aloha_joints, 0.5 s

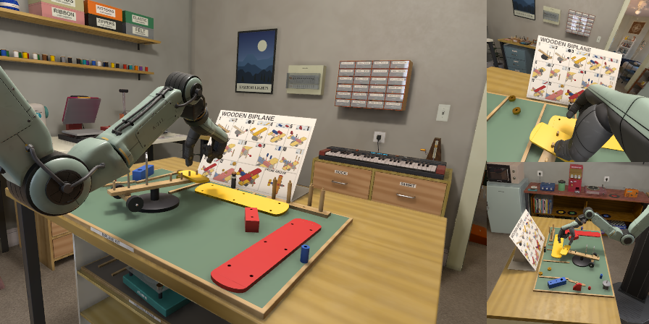R joints 60 23 102 10 -83 23, 471 -511 131, 37 12 -92, 31 -95 1, 34, tips 20 20 149, 20 93 150, 8 53 90, -14 48 80. Torso joints 665. Base. Camera -401 -254 332, 89 -41 -22, -41 -91 5
[1.039, 0.401, 1.780, 0.175, -1.451, 0.394, 0.29, 0.020, 0.020, 0.149, 0.020, 0.093, 0.150, 0.008, 0.053, 0.090, -0.014, 0.048, 0.080, 0.665, 0.000, 0.000, 0.000]

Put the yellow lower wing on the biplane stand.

[1.268, 0.478, 1.477, 0.548, -1.266, -0.059, 0.32, 0.020, 0.018, 0.149, 0.019, 0.094, 0.150, 0.008, 0.052, 0.089, -0.014, 0.048, 0.080, 0.665, 0.000, 0.000, 0.000]
